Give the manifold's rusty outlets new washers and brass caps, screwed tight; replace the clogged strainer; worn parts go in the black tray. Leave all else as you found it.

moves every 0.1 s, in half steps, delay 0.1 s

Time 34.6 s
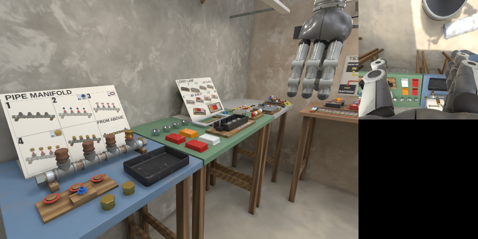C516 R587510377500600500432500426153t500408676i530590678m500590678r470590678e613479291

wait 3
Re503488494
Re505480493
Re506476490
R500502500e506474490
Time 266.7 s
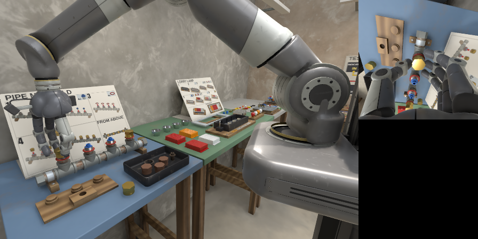C516 R407555384500600500425500566029t500474675i530522677m500526678r470520677e497448373

R499500503500606500500
R499500503500608500500t500506498m500494498
R501500502500608500500t500505499i500501500r500501500
R501500502500608500500
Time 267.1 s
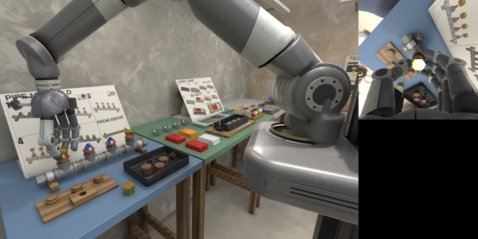C516 R407555384500600499507501600029t500474676i530522677m500526678r470519677e496448366

R501500502502610499500
R501500502502608499500t500506498m500494499
R500500500500608500500t500507498i500499500
R501500502500608500500
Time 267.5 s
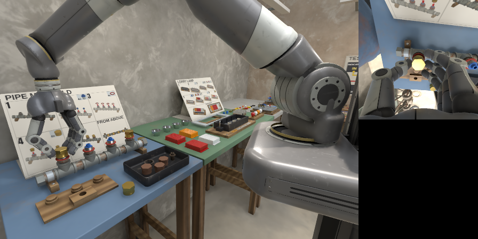C516 R407555384500600500572500570029t500473676i530523677m500525678r470520677e495449361

R501500502500608500500
R500500500500584500500t500503499m500497499
R503500501500540500500t500499500i500501500m500500499
R501500502502508499500t500498500i500503500m500501500r500502500
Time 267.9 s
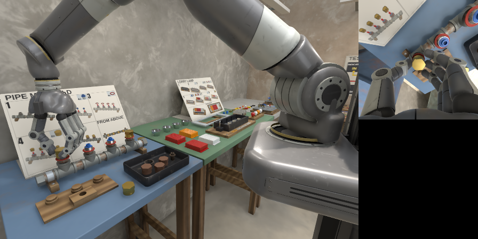C516 R407555384500600500600500501029t500473676i530522677m500526679r470520677e494451354

R500500500502494499500t500497500i500504500m500503500r500503500
R500500500500466500500t500496500i500505500m500504500r500505500
R502500499500426500500t500493500i500508500m500507500r500510500
R500500500500400500500m500505500r500509501
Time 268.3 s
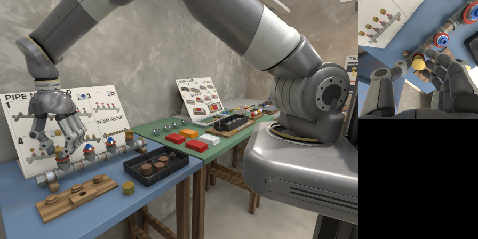C516 R407555384500600500599500516036t500470676i530526677m500529678r470524677e494450356

R500498500500394500500t500496500i500505501r500507501
R500500500498394501500
R500500500498392501500r500502500
R500498500500392500500i500501500
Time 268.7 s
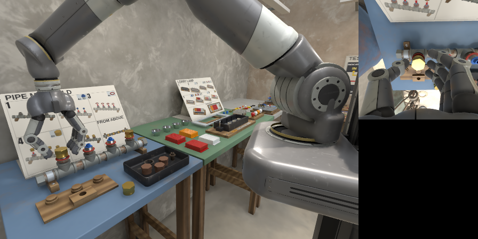C516 R407555384500600500557500582045t500465676i530532678m500533679r470532678e496448363

R500498500500392500500
R500500500500394500500
R501500502500394500500
R500500500500392500500e505500536
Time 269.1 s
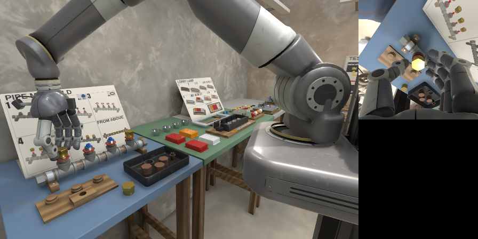C516 R407555384500600500488500599045t500465676i530533678m500533679r470533678e496448367

R500500500500392500500
R501500502499394498500
R502500499499392498500
R500500500500392500500
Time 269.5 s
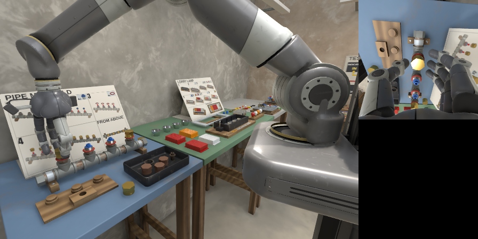C516 R407555384500600500419500558045t500465676i530533678m500533679r470533678e497448375

R501500502500396500500
R500500500500398500500
R500500500500398500500
R500500500500396500500
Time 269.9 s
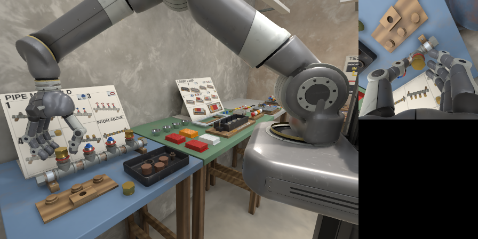C516 R407555384500600500404500472045t500465676i530533678m500533679r470533678e498449382

R500500500500396500500
R500500500500398500500
R500500500500400500500
R501500502500398500500
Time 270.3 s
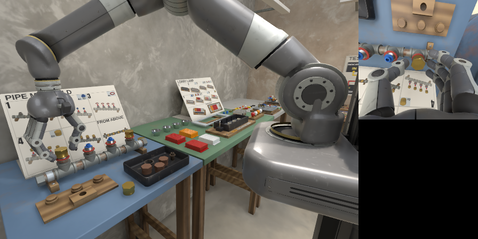C516 R407555384500600500453500412045t500465676i530533678m500533679r470533678e499450387

R501500502500398500500t500505500i500496500m500495500r500496500
R500500500500398500500i500495500m500494500r500495500
R500500500500400500500t500506500i500495500m500494500r500495500
R500500500500432500500t500506500i500495500m500494500r500495500
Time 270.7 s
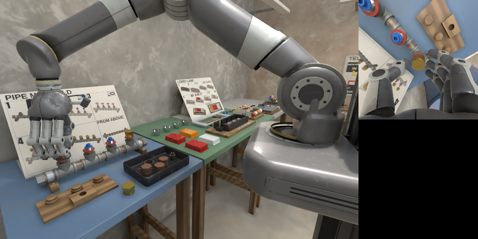C516 R407555384500600500520500402039t500468676i530531678m500530679r470530678e499451390

Rt500505500i500495500r500495500
R499498498500496500500t500502499i500499500m500498499r500499500
Rt500510497i500496499m500494498r500496499
R500500500t500518493i500492497m500489496r500493497
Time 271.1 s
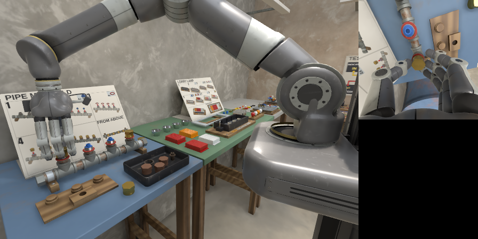C516 R407555384500600500548500412031t500472676i530526678m500526679r470525678e499452392

R500500500500504500500t500520492i500491497r500491497
R502498499500536500500t500518493i500492498m500486496r500492498
R502498496500578500500t500515495i500497499r500496499
R502498496500600500500t500512496i500500501m500486496r500500501
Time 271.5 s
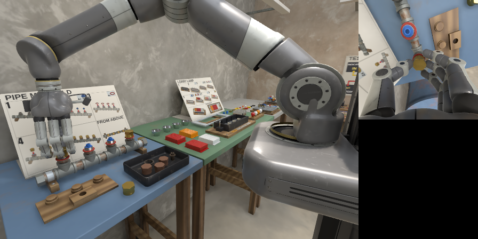C516 R407555385500600500538500408028t500477674i530517675m500527678r470517675e499452392

R502498496500604500500t500510497i500502501m500489497r500502501e499492482
R500498496502606499500t500506498i500504501m500491498r500504501
R500498496500606500500t500505499i500504501m500492498r500504501
R498498497500604500500t500503499i500504501r500504501
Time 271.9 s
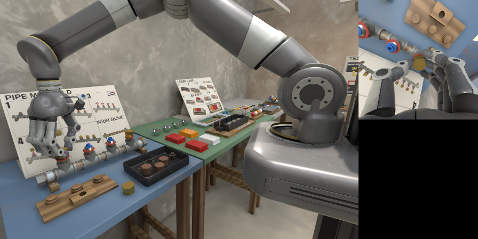C516 R407555385500600500463500407028t500476675i530518676m500527678r470518676e499450387

R499500498500604500500
R499500498500604500500t500505498
R499500498500606500500t500507498m500492498
R498500501500604500500t500510497i500499500m500491498r500499500
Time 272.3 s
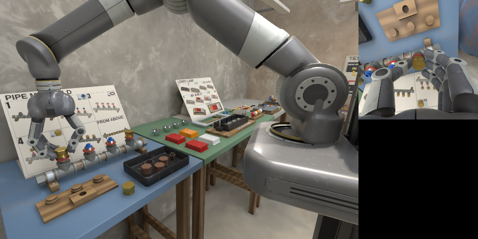C516 R407555384500600500408500461029t500474676i530521677m500526678r470521677e498449382

R498498501500604500500i500498500r500498500
R498500501500604500500
R498500501501604502500
R498500501501602502500t500509498m500492498r500501500
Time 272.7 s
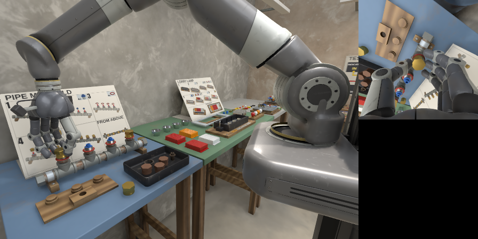C516 R407555384500600500412500548029t500474676i530520677m500526678r470520677e498448374

R498500501500604500500t500507498i500502500m500494498
R499500503500606500500t500505498r500502500
R499500503500608500500t500503499i500503501m500495499r500503501
R499500503500608500500t500504499m500494499r500502501
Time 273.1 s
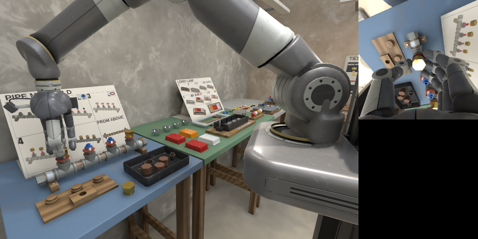C516 R407555384500600500464500593029t500474676i530521677m500526678r470521677e497448370

R499500503500608500500t500506498i500501500m500493498r500501500e496504477
R501500502500608500500t500508497i500499499r500498499
R501500502500608500500
R501500502502608499500i500498500m500493498
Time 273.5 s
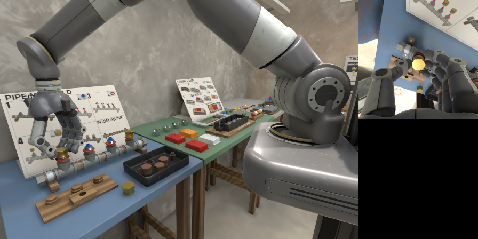C516 R407555384500600500554501584029t500474676i530522677m500526678r470522677e496449362

R501500502500608500500t500510497i500498500m500491498r500498500
R501500502500610500500t500511497i500498500
R501500502500604500500t500509498m500492498
R501500502500566500500t500503499i500501500m500497499r500501500
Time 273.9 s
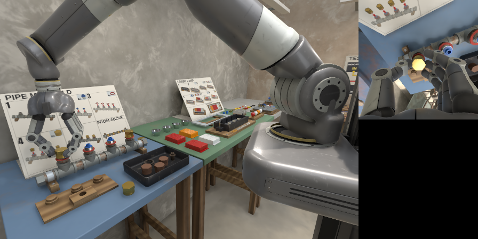C516 R407556384500600500599500517029t500474675i530520677m500526679r470520677e494451355

R503500501500524500500t500499500i500502500m500501500r500502500
R503500501500500500500t500497500i500503500m500502500r500503500
R503500501500486500500t500496500i500504500m500503500r500504500
R500500500500452500500t500496500i500505500m500504500r500505500
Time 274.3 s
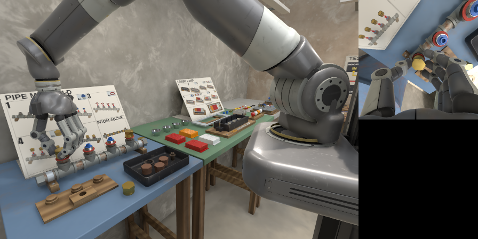C516 R407556384500600500600500499033t500472676i530522677m500527679r470522677e494451354

R500500500500414500500t500493500i500509501m500506500r500509501
R500498500500396500500i500508501m500504499r500508501
R500500500500392500500t500496500i500506501r500507501
R500500500500392500500
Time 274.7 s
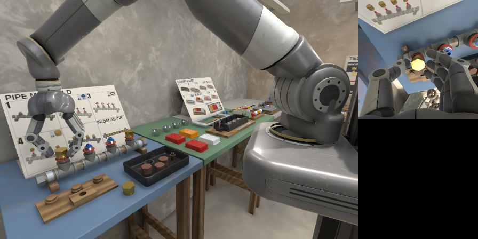C516 R407556384500600500586500551043t500466676i530529677m500532679r470529677e495449359

R500500500500392500500i500502500
R500498500500392500500
R500498500500394500500i500501500
R500500500500394500500
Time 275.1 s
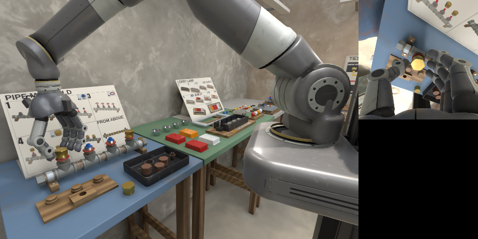C516 R407555384500600500510500600045t500465676i530533678m500533678r470532678e496448367

R500500500500392500500
R500500500499392498500
R503500501499394498500
R501502502500394500500
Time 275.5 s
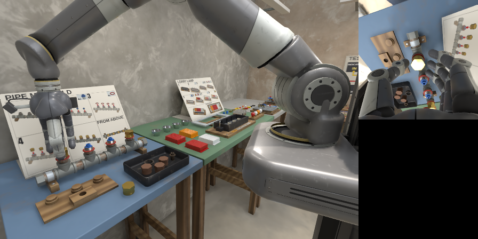C516 R407555384500600500441500581045t500465676i530533678m500533678r470532678e497448371

R500500500500392500500e505502536
R500500500500394500500
R500500500500396500500
R500500500499396498500
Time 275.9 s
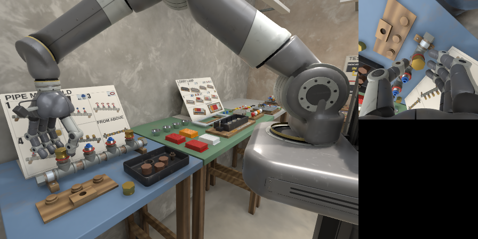C516 R407556384500600500401500513045t500465676i530533678m500533678r470532678e498448379

R500498500499398498500
R501500502500398500500
R502500499500398500500
R500500500500398500500
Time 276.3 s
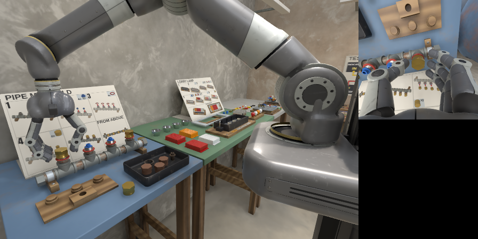C516 R407556384500600500428500431045t500465676i530533678m500533678r470532678e499450385

R498500501500398500500
R500500500500398500500
R500498500500398500500t500505500i500496500m500493500r500496500
R500500500500398500500m500491500
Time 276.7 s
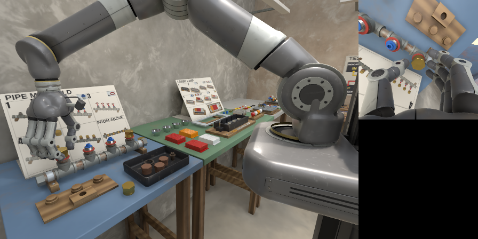C516 R407555384500600500489500401045t500465676i530533678m500533678r470532678e499451389

R500502500500412500500t500505500i500495500m500496500r500496500
R500500500500450500500t500505500i500496500m500495500r500496500
R500498500t500505500i500496500m500501500r500496500
Ri500496500r500496500
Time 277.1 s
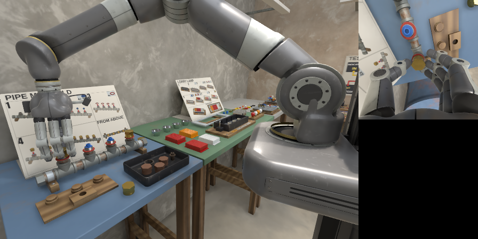C516 R407556384500600500548500412034t500470676i530528678m500527678r470528678e499452392

Rt500504499i500499500m500498500r500499500
Rt500514495i500494498m500491498r500494498
Rt500523490i500490496m500486496r500490496
R502500499500532500500t500521491i500491497r500491497
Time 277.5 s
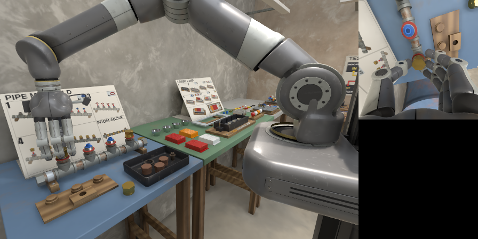C516 R407556384500600500548500412029t500475675i530523677m500526678r470523677e499453392

R502500499500574500500t500519493i500493499m500486496r500494499
R502498496500598500500t500514495i500498500r500498500
R502498495500604500500t500512496i500501501m500487497r500501501
R502498495500606500500t500508497i500504501m500489497r500503501
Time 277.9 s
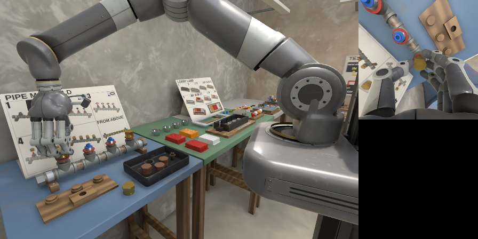C516 R407556385500600500494500400028t500477674i530515675m500528678r470516675e499451388

R500498496500606500500t500506499i500505502m500491498r500505502
R497500495500604500500t500504499i500505501
R498500497500604500500t500504499i500504501m500492498r500504501e498496480
R499500498500604500500t500504499m500494499
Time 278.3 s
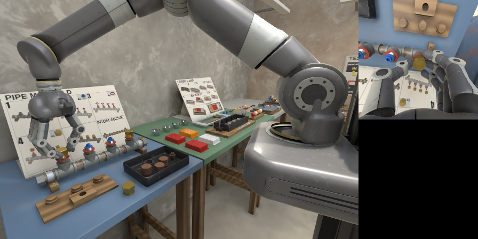C516 R407556384500600500425500434029t500475676i530520676m500527678r470520677e499449384

R499500498500604500500m500494499
R497500499500604500500t500506498m500493498
R497500499500604500500t500507498i500499500m500492498
R497500499500604500500m500493498r500499500
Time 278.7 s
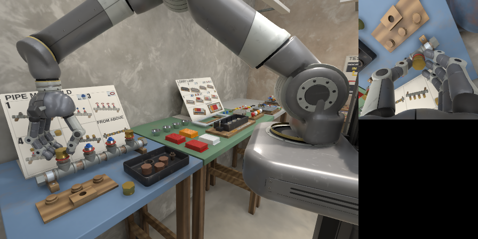C516 R407556384500600500400500508029t500474676i530522677m500526678r470522677e498448378

R498500501500604500500t500508497
R498500501500604500500
R498500501503604501500
R498500501503606501500t500507498
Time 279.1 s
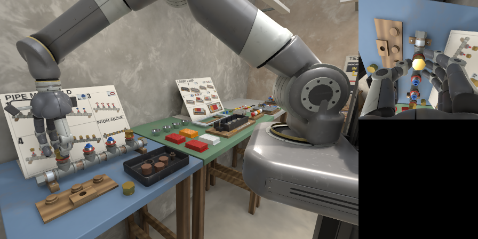C516 R407556384500600499436501577029t500474676i530521677m500526678r470521677e497448372

R499500503500608500500
R499500503500608500500t500508498m500492498
R499500503500608500500
R499500503500608500500
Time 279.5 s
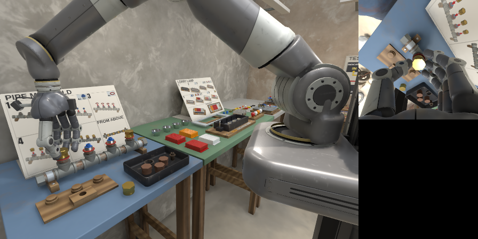C516 R407556384500600500503500600029t500474676i530521677m500526678r470521677e496448367

R502500503500608500500t500507498
R502500503502608499500
R502500503502608499500t500506498i500501500m500493498r500501500e495504475
R501500502500608500500
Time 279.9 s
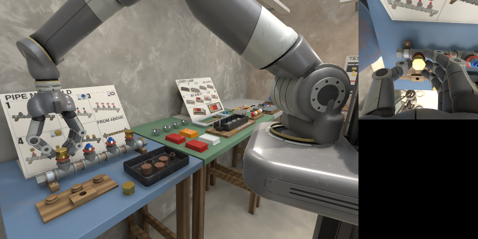C516 R407556384500600500582500557029t500474676i530521677m500526678r470521677e495449359

R501502502500606500500t500505498m500494498
R503500501500572500500t500502499m500498499
R503500501500528500500t500499500m500501500
R501500502500502500500t500498500i500501500m500502500r500501500
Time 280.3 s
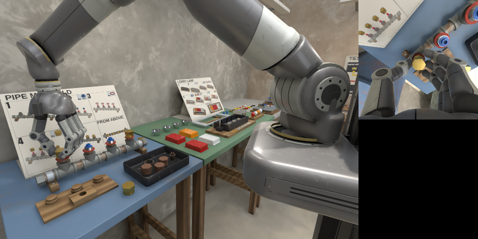C516 R407556384500600500600500499030t500474676i530521677m500526678r470522677e494450355

R501500502502490499500t500497500i500503500m500503500r500503500
R500500500502456499500t500496500i500505500m500504500r500505500
R502500499500416500500t500492500i500509501m500506500r500509501
R501500502498396501500t500494500i500508501m500504500r500508501
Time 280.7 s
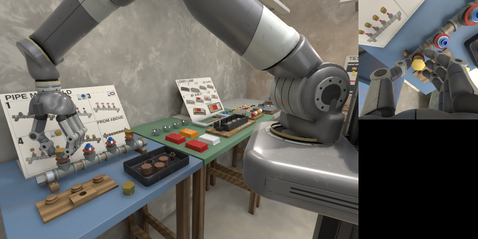C516 R407556384500600500599500512036t500471676i530524677m500529678r470524677e494450356

R500500500500392500500i500506501r500506501
R499500498500392500500
R499498498500392500500i500502500r500502500
R501498502500394500500
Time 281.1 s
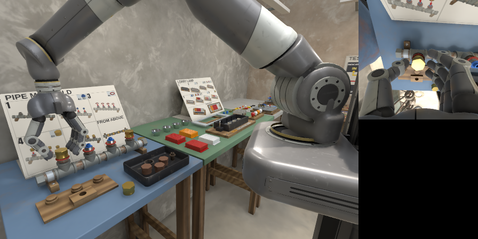C516 R407556384500600500559500580045t500465676i530531678m500533678r470532678e495449362

R501498502500392500500i500501500
R500500500500392500500
R500500500499394498500
R502500499499394498500
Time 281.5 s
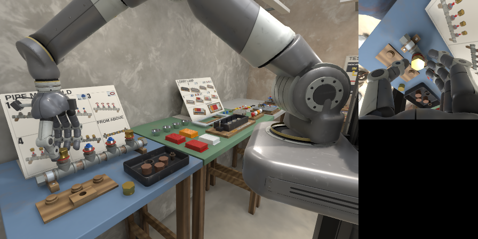C516 R407556384500600501481499598045t500465676i530533678m500533678r470533678e497448369

R500500500500392500500
R500500500500392500500
R500500500499394498500
R500500500499394498500
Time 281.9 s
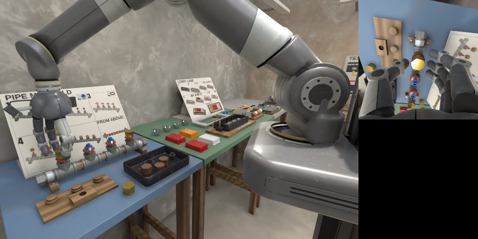C516 R407556384500600500410500544045t500465676i530533678m500533678r470533678e497448376

R501500502498396501500
R503500501498398501500
R500500500500398500500
R499500498500398500500
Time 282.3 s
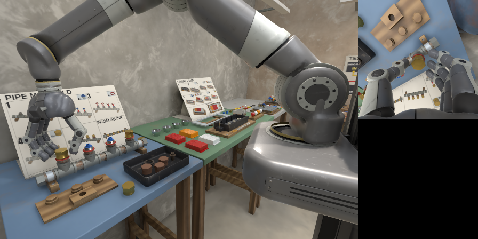C516 R407556384500600500406500466045t500465676i530533678m500533678r470533678e498449382

R500500500500398500500
R501500502500398500500
R500500500500398500500e502512529
R500500500500398500500
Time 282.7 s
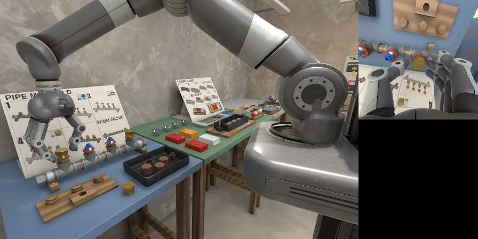C516 R407556384500600500458500409045t500465676i530533678m500533678r470533678e499451388

R501500502500398500500t500505500i500496500m500494500r500495500
R500500500500398500500
R499500498500408500500t500505500i500496500
R500500500500446500500t500505500i500496500m500494500r500496500
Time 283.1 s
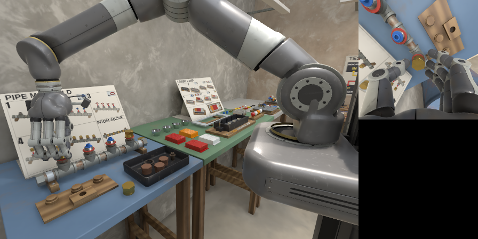C516 R407556384500600500525500403039t500467676i530530678m500529678r470530678e499452391

R500500500500482500500t500505500i500496500r500496500
Ri500496500r500496500
Rt500505499i500498500m500496499r500498500
Rt500516494i500494498m500490497r500494498
